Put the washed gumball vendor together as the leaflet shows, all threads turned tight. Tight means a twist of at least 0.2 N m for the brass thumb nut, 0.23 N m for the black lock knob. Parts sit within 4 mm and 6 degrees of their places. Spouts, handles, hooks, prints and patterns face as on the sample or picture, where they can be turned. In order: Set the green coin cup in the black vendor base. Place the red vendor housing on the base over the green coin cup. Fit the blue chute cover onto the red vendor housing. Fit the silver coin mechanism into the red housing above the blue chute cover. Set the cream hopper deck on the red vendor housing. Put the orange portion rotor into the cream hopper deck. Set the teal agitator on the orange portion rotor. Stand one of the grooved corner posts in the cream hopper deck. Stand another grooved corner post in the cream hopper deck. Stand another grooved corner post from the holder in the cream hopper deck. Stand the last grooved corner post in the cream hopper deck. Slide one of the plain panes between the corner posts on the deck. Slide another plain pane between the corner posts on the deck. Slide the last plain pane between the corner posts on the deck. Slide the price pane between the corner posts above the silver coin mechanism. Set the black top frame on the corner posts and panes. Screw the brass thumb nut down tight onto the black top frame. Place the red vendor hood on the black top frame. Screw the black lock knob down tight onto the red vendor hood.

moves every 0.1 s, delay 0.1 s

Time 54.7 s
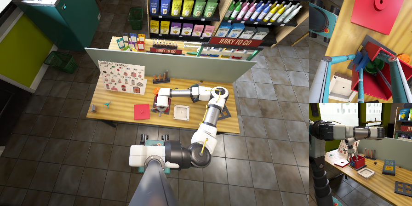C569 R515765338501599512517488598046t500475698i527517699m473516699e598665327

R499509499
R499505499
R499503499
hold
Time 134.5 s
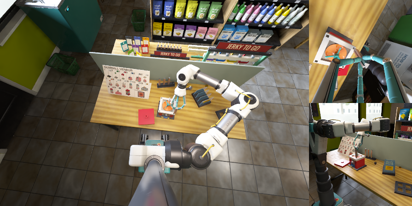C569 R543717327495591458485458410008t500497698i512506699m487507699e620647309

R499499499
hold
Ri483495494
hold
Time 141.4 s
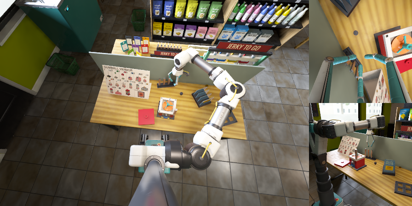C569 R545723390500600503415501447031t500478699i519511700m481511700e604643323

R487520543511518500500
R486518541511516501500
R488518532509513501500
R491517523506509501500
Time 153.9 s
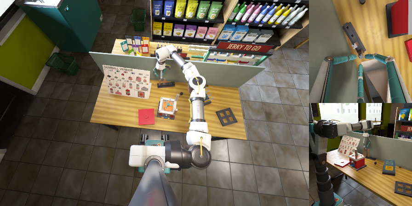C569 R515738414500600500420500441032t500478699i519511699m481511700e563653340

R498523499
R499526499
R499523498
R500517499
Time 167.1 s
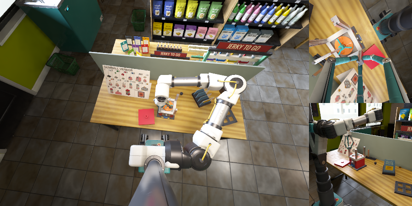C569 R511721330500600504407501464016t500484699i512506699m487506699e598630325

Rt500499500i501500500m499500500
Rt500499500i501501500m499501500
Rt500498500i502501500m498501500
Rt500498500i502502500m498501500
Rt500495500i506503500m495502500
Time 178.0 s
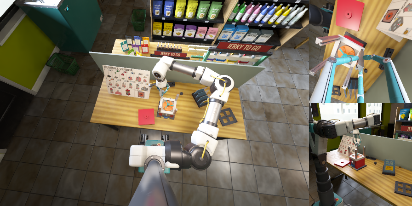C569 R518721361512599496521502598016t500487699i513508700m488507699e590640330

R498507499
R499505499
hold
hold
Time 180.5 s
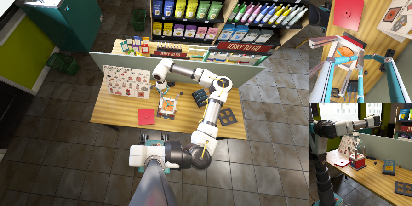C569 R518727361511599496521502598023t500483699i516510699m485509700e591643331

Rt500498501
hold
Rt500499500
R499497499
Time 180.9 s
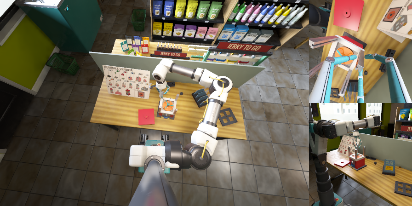C569 R518727361511599496521502598030t500479700i518511699m481511700e591643331

R499488499e501492499
R499477499
R499463499
R502455499500502500500
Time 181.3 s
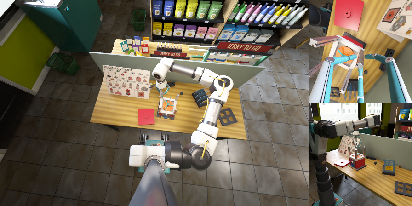C569 R518725361511599496521502598030t500479700i518511699m481511700e590640330

R511459502501509500500
R524471505502518500500
R538490510503529500500
R549504513504536500500
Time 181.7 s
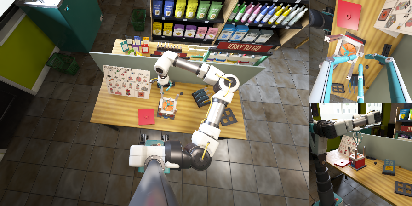C569 R522710362511599496530500595030t500479700i518511699m482511700e594634328

R555514514505541500500e539507476
R557517514505542500500e538509475
R556517515505542500500e535509475
R555518515504542500500e532512476
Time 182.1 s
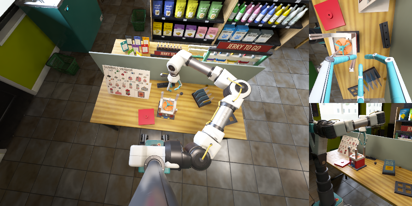C569 R538712367509600496566497575030t500479700i518511699m481511700e607636319

R555519515504542500500e528512477
R556519515504542500500e526511477
R556519515504542500500
R556518515504542501500
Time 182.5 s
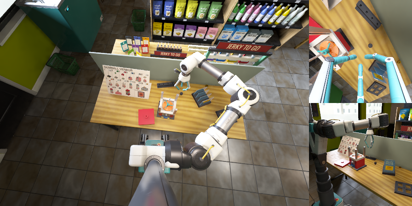C569 R558720373506600497595495531030t500479700i518511699m481511700e617640311

R556518514503542501500
R556518515503542501500
R555518515502542501500
R555518515502542501500
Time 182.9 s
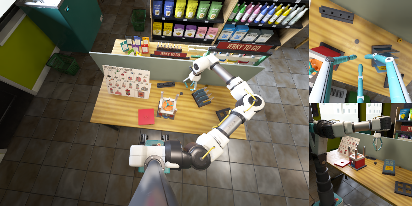C569 R581728379504600498596496472030t500479700i518511699m481511700e624644304

R555518514502542501500
R555518514502542500500e505510494
R552518514502540500500e502510498
R547517512502535500500e501509499
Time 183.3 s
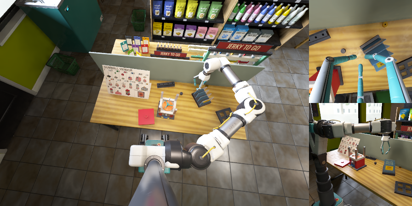C569 R601735384501600499568498427030t500479700i518511699m481511700e626649301

R535516509502526500500
R522515505501517500500
R510510502501509500500
R503505500
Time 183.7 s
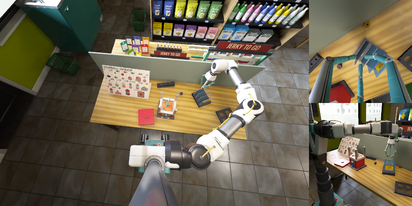C569 R615741388500600500537500407030t500479700i518511699m481511700e626651301

hold
hold
hold
R499506497t500501500i499499500m501499500
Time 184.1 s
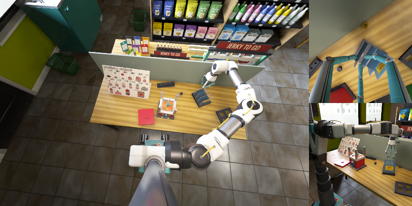C569 R616743388500600500534500406030t500479700i518511699m481511700e626652301

R499514496
R500522496500501500500
R499525497
R499522498
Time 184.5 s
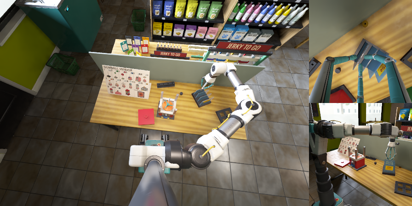C569 R616747388500600500534500406028t500480700i518510699m482510700e626654301

R499518498
R499510499
R498505499
hold
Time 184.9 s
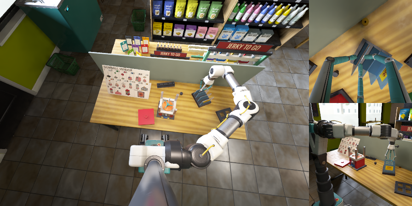C569 R616755387500600500534500406028t500480700i518510699m482510700e626657301

hold
R499498499
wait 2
Rt500505500i496497500m505497500
hold
Rt500505500i496498500m505497500
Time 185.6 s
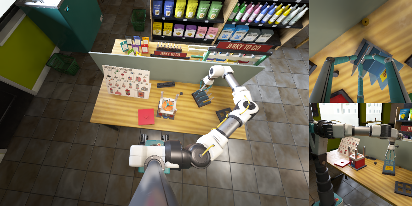C569 R616755388500600500534500406026t500481700i517510699m483509700e626657301

Rt500505500i496498500m505497500
Rt500505500i496498500m505497500
Rt500505500i496498500m505497500
Rt500505500i496498500m505497500
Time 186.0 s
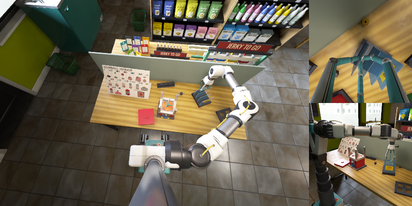C569 R616755388500600500534501406011t500488700i511506699m490505700e626657301

Rt500505500i496498500m505497500
Rt500500499i496498500m505497499
Rt500499499i496497500
Rt500508497i493495497m509494496
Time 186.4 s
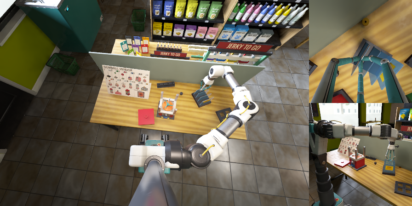C569 R616755388500600500534501406004t500490700i507504700m494504700e626657301

Rt500519493i482489490m521488489
Rt500528488i471483482m532481481
Rt500528487i469481481m533479479
R499493499t500527488i470482482m533479480
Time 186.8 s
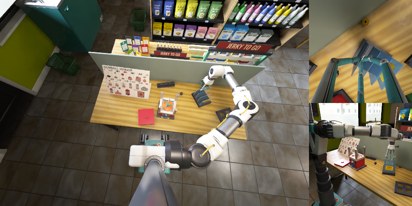C569 R616755388500600500534500406000t500493699i504503698m497503699e626657301

R498483499m532480480
R494470497
R487460494500502499500
R476455490500504499500
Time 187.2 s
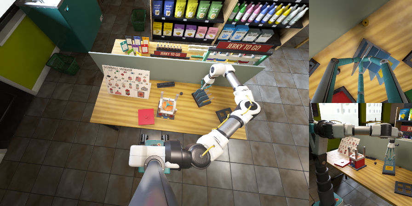C569 R616751387500600501534501406000t500494698i504503698m497503699e626655300

R463456486499507500500e503480494
R454458483499508500500
R451460481499509500500
R450460481500509500500
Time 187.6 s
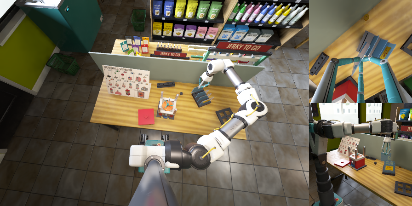C569 R602734383500600500526500403000t500494698i504503698m497503699e628648298

R451460481500509500500
R451460481500509501500
R450461481499509501500
R450461481499509501500e493483506
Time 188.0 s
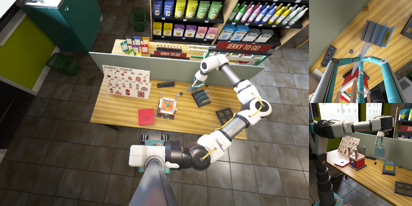C569 R585720377500600501514501401000t500494698i504503698m497503699e628643298

R450461481499509500500
R450461481499509500500
R450460481500509500500
R450461481500509500500
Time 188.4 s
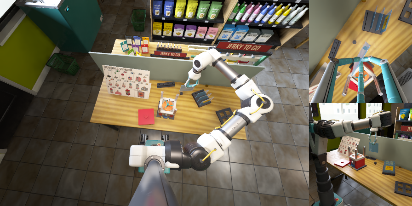C569 R569708371500600500504500400000t500494698i504503698m497503699e624636301

R450460481500509500500
R450461481499509500500e481479514
R450462481499509501500e479476513
R451469481499508501500
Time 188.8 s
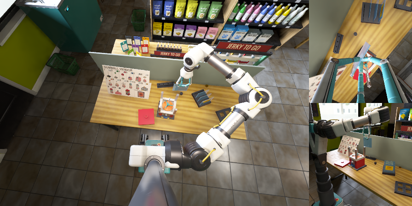C569 R550693364501600500492500400000t500494698i504503698m497503699e618629306

R453480482500508500500
R462493486500507500500
R475504491
R488508495
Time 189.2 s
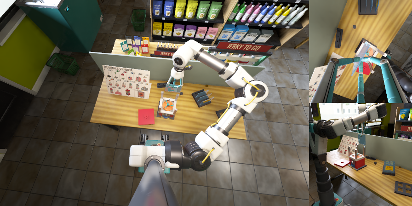C569 R535687359501600500482500402000t500494698i504503698m497503699e610622312

R495506497
hold
hold
R499499499500501500500
hold
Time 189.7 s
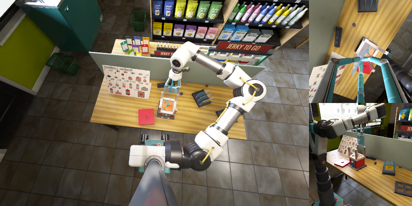C569 R533689358500600500481500402000t500494698i504503698m497503699e609622313

hold
hold
R499500499499501501500
R500501499499502502500
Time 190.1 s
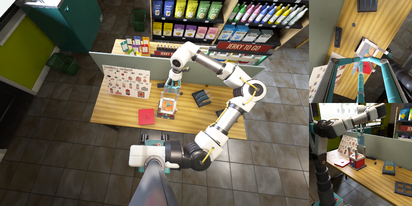C569 R533689358500600500480500402000t500494698i504503698m497503699e609622313

R500504499499502502500
R499506499
R498507499
R498507499
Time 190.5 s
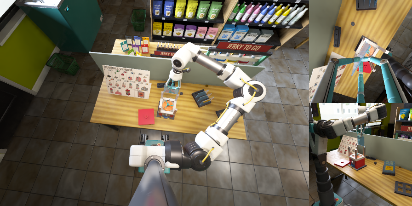C569 R533691358498600499479498402000t500494698i504503698m497503699e610624313

R499507499
R499506498
R499504499
hold
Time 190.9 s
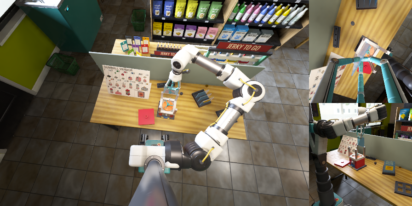C569 R533694358498600499479498402000t500494698i504503698m497503699e610625313

R499500499
hold
hold
R498505499
R498512499
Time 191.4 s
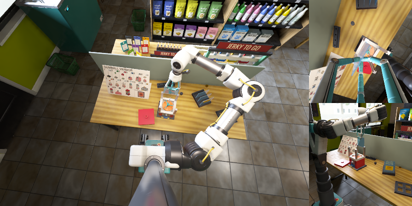C569 R533694358498600499479498402000t500494698i504503698m497503699e610625313

R498520499
R499524499
R499526499
R499526499
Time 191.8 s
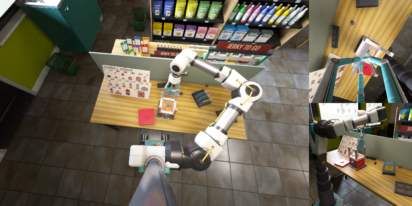C569 R533701358498600499479498402000t500494698i504503698m497503699e610628314

R499527499e503511501
R499526499e502509501
R499525499
R498523499
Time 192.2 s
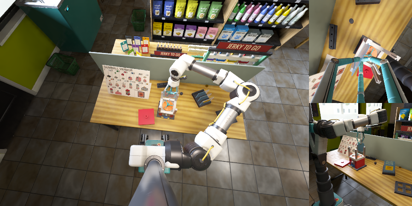C569 R533712358498600499479498402000t500494698i504503698m497503699e611632315

R499519499
R499515499
R499511499
R499508498
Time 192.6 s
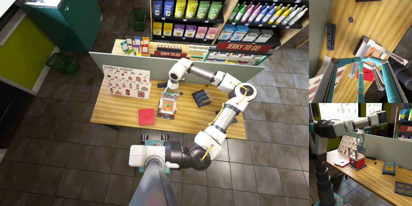C569 R533719358498600499479498402000t500494698i504503698m497504699e611635316

R499505499
R499503499
hold
Rm532480481
hold
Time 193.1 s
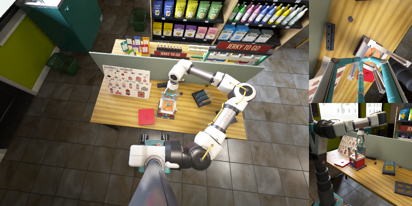C569 R533721358498600499479498402000t500494698i504503698m497503699e611637316

hold
Rt500514495i484490493m517489492
Rt500499500i500500501m500500501
Ri501500500m499500500
R499500499t500499500i501500500m499500500
Rt500499499i501501499m499501499
Rt500498499i502501499m498501499
Rt500491500i508504500m490505500
Rt500488501i510505501m488505500
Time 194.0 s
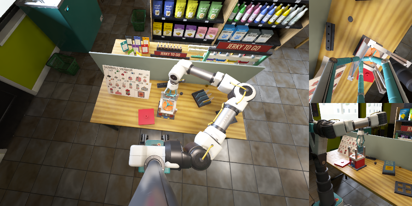C569 R533721358498600499479498402006t500490698i507506698m494506699e611637316

Rt500492501
Ri505502501
hold
R499498499i501500500
R499492499
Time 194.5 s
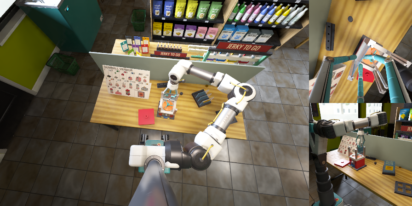C569 R533721358498600499479498402028t500480699i517510700m483510699e611637316

R499483499
R502473500500499500500
R507466501500498500500
R520469504500496500500
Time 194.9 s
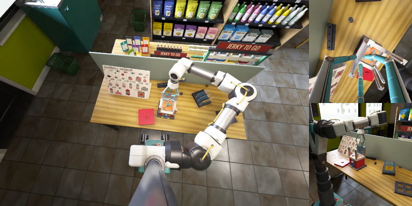C569 R533717358498600499479498402028t500480699i517510699m483510699e611635316

R537480508500493500500
R551492512500490500500e527504474
R559501514501489499500
R560509514501489499500
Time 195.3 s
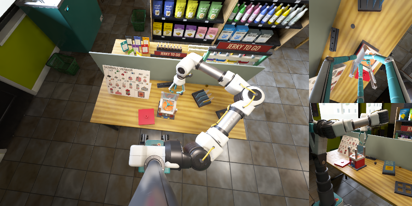C569 R542709360498600499485498401028t500480699i517510699m483511699e618634309

R559517513501489499500
R557523513500489499500
R556525513500489499500
R556526514501489499500
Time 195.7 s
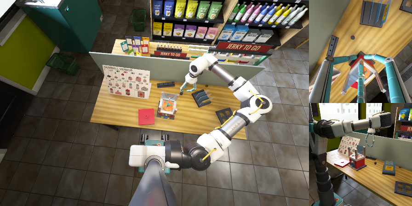C569 R564713366498600499499499400028t500480699i517510699m483510699e626639300

R556526513501490499500e512512484
R556527513501490499500
R555526513501489499500
R556526513501489499500
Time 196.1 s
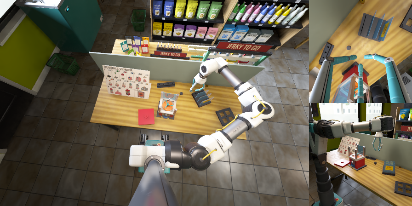C569 R584723371499600499512499401028t500480699i517510699m483510699e630643294

R556526513501489499500
R554525513501490499500
R549524512501491499500
R538522509501493499500
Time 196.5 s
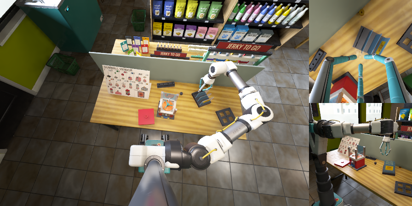C569 R607734376499600499527499404028t500480699i517510699m483510699e632648292

R525519506501495499500
R514514503501497499500
R505508501
R501502499
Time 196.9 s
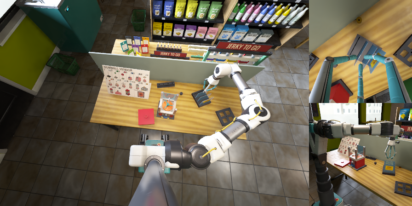C569 R618741379499600499533500406028t500480699i517510699m483510699e632652292

hold
hold
R499506499
R499515500e498505503
